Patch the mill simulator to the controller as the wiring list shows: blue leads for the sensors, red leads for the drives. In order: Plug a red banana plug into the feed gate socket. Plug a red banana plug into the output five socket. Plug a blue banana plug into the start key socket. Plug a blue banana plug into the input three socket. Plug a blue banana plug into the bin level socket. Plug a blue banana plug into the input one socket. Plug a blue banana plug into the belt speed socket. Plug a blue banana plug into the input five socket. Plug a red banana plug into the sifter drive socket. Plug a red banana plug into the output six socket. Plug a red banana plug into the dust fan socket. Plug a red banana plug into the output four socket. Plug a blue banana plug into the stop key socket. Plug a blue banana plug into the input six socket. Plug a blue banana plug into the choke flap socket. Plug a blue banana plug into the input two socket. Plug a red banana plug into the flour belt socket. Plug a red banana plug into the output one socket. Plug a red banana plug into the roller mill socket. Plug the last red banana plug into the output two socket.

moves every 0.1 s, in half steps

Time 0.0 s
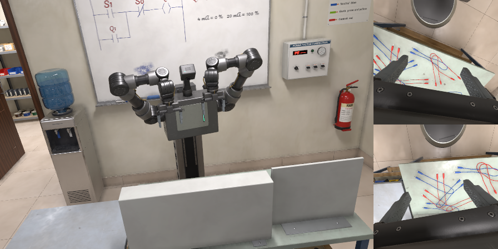C523 R465645608500600500597500522110e402580611 L528641634500600500597500522110e590572656

hold
R500494500 L500494500
R500482500e500482500 L500482500e500482500
R500464500e500464500 L500464500e500464500
R501448502e501450502 L500448500e498450501
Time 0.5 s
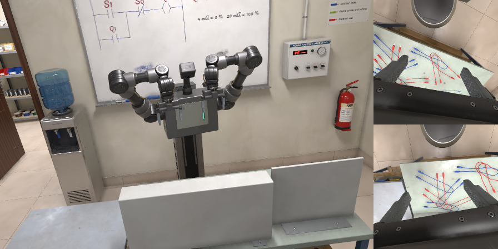C523 R465640608500600500597500522110e402577611 L528636634500600500597500522110e590569657

R500444500e501450504 L501444502e498450504
R500446500e501452504 L501448502e498452504
R500452500e501454502 L500454500e500454503
R501460502e499458498 L500460500e500456497
R500470500e499462491 L500468500e503460490
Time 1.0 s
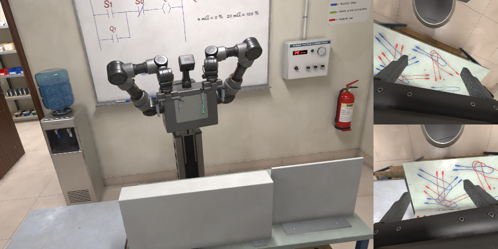C523 R465628608500600500597500522110e402565612 L528624634500600500597500522110e589557658

hold
hold
hold
hold
hold
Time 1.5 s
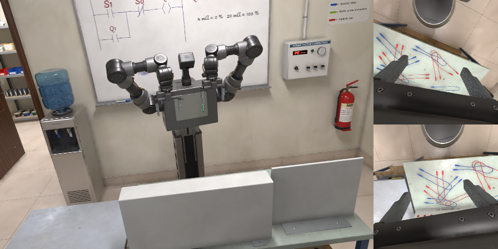C523 R465627608500600500597500522110e402563611 L528623634500600500597500522110e590554656

hold
B500500503
B500500510
B499500520
B499500530
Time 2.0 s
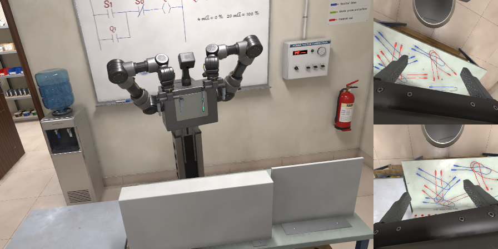C523 R468627607500600500597500526110e404563609 L530623635500600500597500526110e591554659

R504498502 B498500540
B498500549
B498500557
B498500565
L501500502 B497500571
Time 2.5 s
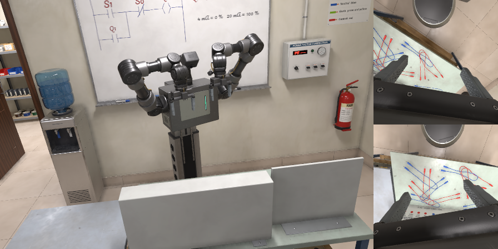C523 R487627606500600500590500544110e423563596 L542623646500600500590500544110e597554679

B497500577
R502498503 B497500580
L501498502 B497500583
B497500584
B497500584
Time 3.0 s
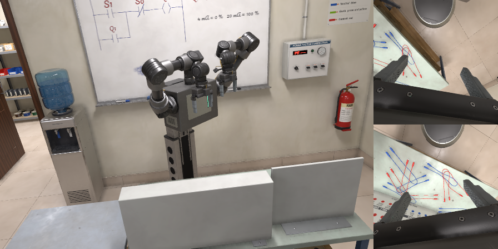C523 R515627612500600500573500569110e456562583 L556623666500600500573500569110e598554713

B497500584
B497500581
B497500579
B497500573
B497500568
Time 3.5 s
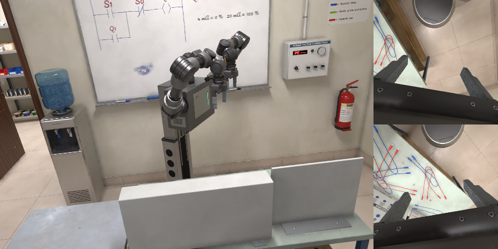C523 R539627625500600500551500586110e490562580 L563623688500600500551500586110e590554746

B498500560
B498500553
R499500498 L499500498 B498500543
B499500534
B499500524
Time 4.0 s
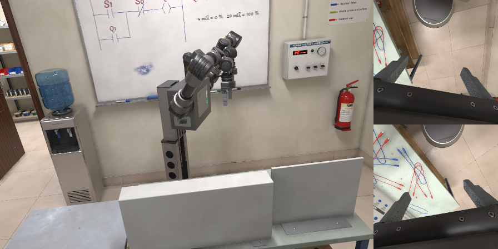C523 R550627635500600500536500593110e512562584 L564623702500600500536500593110e580554764

R498500497 B499500515
L500500497 B502500505
B512500501
B525500501
L508502497 B539500502
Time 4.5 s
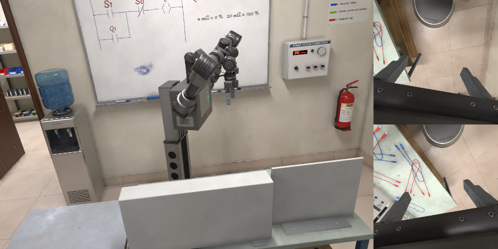C523 R556626634501600500534500594110e520562583 L569623701501600500534500594110e583554765

B551500503
B559500504
B562500505
B560500505
B554500505
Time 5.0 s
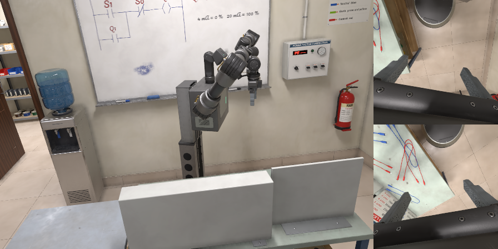C523 R588627624500600500532500595110e549562574 L599623692500600500532500595110e609554757

B544500504
B531500503
B516500501
B505500498
B500500491
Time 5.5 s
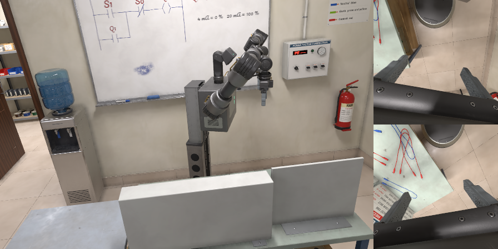C523 R598627621500600500532500595110e563563569 L610623688500600500532500595110e622554753

B499500481
B499500472
R504502495 B500500464
B500500456
L499500498 B500500447
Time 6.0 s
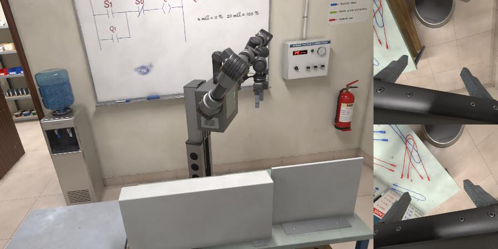C523 R589627613500600500543500590110e550563566 L609623679500600500543500590110e628554743

B500500440
L496498498 B500500434
R499500498 B500500429
R500502497 B500500424
B500500419
